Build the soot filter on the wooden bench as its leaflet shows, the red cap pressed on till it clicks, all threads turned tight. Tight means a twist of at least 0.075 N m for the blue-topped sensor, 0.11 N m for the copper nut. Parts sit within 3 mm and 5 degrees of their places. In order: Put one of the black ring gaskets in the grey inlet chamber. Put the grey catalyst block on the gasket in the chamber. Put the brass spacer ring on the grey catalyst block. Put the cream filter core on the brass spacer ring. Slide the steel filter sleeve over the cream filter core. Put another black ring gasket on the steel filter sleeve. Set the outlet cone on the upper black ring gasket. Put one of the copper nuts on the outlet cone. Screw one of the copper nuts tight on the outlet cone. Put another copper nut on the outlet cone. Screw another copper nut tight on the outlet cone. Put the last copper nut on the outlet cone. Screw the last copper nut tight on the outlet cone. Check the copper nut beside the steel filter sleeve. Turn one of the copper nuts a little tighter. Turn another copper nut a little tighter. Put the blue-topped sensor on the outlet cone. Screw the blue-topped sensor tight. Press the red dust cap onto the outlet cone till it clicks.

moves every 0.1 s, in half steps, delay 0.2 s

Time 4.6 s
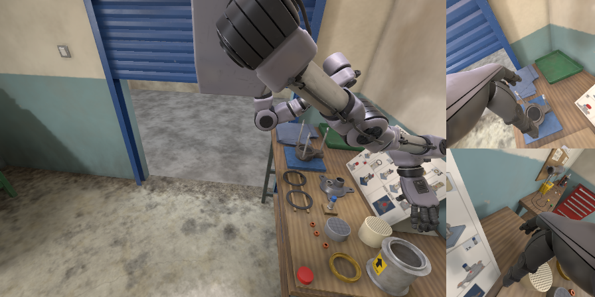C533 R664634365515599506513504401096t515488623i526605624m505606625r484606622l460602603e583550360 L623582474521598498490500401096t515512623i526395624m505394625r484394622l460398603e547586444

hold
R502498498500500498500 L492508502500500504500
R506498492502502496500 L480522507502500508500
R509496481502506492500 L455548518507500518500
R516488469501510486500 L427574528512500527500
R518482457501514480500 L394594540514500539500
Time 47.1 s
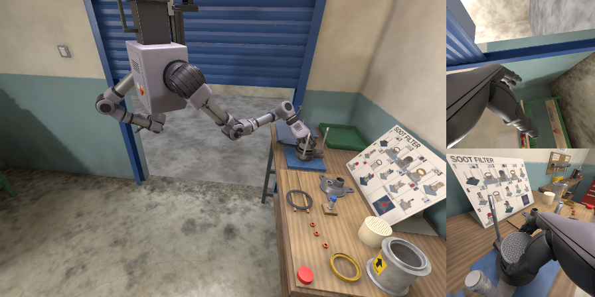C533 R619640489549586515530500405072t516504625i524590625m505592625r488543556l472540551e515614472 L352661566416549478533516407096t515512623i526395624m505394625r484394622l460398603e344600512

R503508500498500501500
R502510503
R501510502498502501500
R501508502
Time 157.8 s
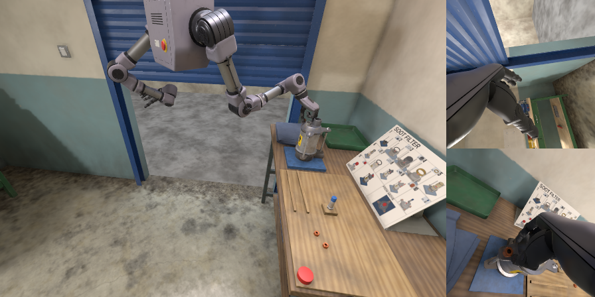C533 R617615503500600500592500461015t515525624i522567626m505544574r489540566l473538559e523585477 L372620575417549474538516409096t515512623i526395624m505394625r484394622l460398603e367559521

R520500557
R492498556t501501500
R458496531502500499500t508507500
R446502479
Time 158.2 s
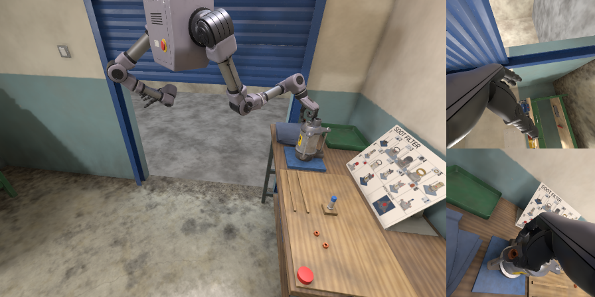C533 R619616509499600500592500462021t510519625i522567626m505544574r489540566l473538559e524583483 L372620575417549474538516409096t515512623i526395624m505394625r484394622l460398603e367559521

R463502446t501501500
R508502448
R545502477i499494499
R558498521
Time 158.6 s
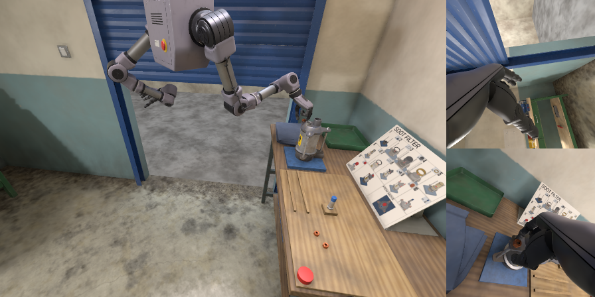C533 R611615505500600500592500462015t516526625i522570626m505544574r489540566l473538559e518587478 L372620575417549474538516409096t515512623i526395624m505394625r484394622l460398603e367559521

R538498552t499500500
R490500553i500501500
R457498532t509507500
R446500481
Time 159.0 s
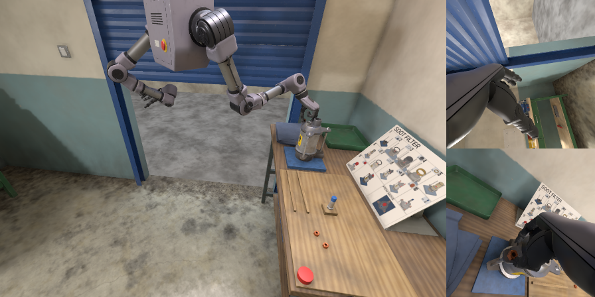C533 R619616509499600500592501462021t509519625i522567626m505544574r489540566l473538559e524583483 L372620575417549474538516409096t515512623i526395624m505394625r484394622l460398603e367559521

R461504447t501501500
R508502448i500497500
R545502477i499493499
R558498521i500498500
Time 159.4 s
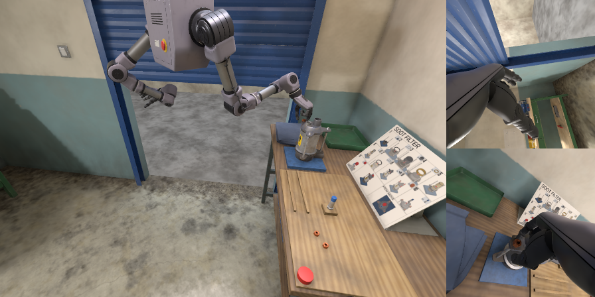C533 R611616505500600500592500462015t516526625i523570626m505544574r489540566l473538559e518587478 L372620575417549474538516409096t515512623i526395624m505394625r484394622l460398603e367559521

R538498552
R490500553i500501500
R457498532t509507499
R446500481t504505499
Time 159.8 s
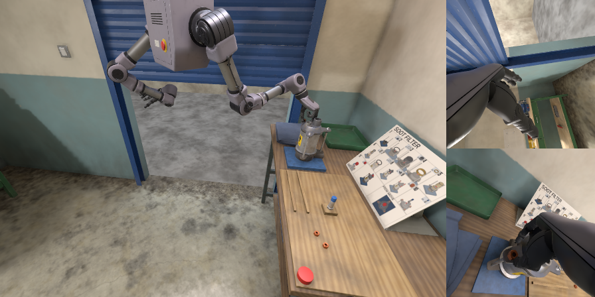C533 R619616509499600500592501462021t509519625i522566626m505544574r489540566l473538559e524583483 L372620575417549474538516409096t515512623i526395624m505394625r484394622l460398603e367559521

R461502447t501501500
R507500447t499499500
R545502477i499493499
R559498523i500498500
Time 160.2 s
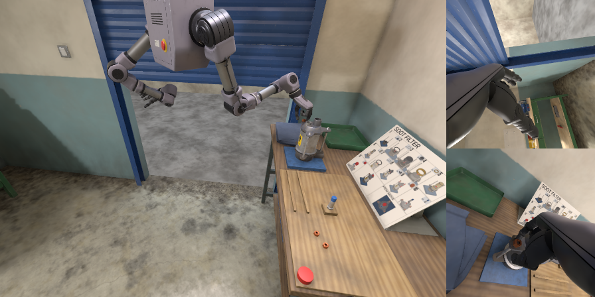C533 R611616505500600500592500462015t516526624i523570626m505544574r489540566l473538559e518587478 L372620575417549474538516409096t515512623i526395624m505394625r484394622l460398603e367559521

R538498552i500499500
R489500551i500501500
R457498532t509507500
R446500481
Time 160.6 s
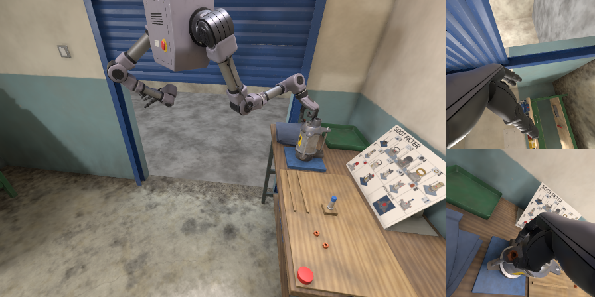C533 R619616507499600499592501462020t507519624i522566626m505544574r489540566l473538559e525583481 L372620575417549474538516409096t515512623i526395624m505394625r484394622l460398603e367559521

R463502446t501502500
R510502447t499500500
R544502475i499493499
R555498523i500499500
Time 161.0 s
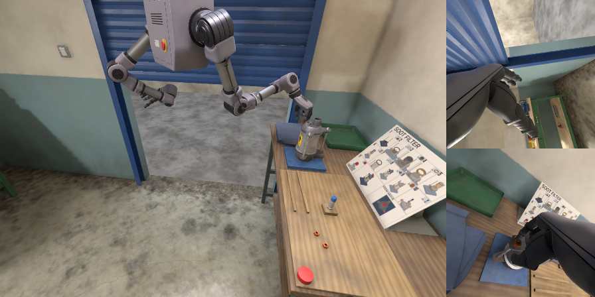C533 R611616505500600500592500462015t516526624i523570626m505544574r489540566l473538559e518587478 L372620575417549474538516409096t515512623i526395624m505394625r484394622l460398603e367559521

R536498553
R489500551
R458498531t509507500
R446502481
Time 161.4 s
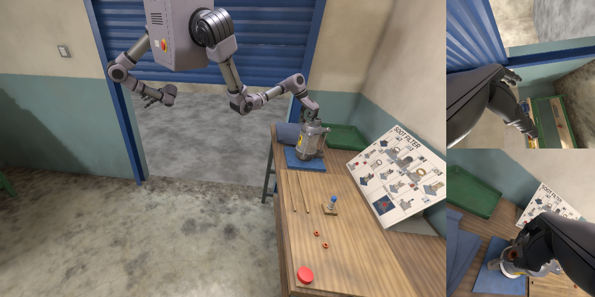C533 R619616507499600499592501462020t507520624i522566626m505544574r489540566l473538559e525583481 L372620575417549474538516409096t515512623i526395624m505394625r484394622l460398603e367559521

R461502447t501501500
R507502447t499500500
R544502475i499493499
R556498522i500501500
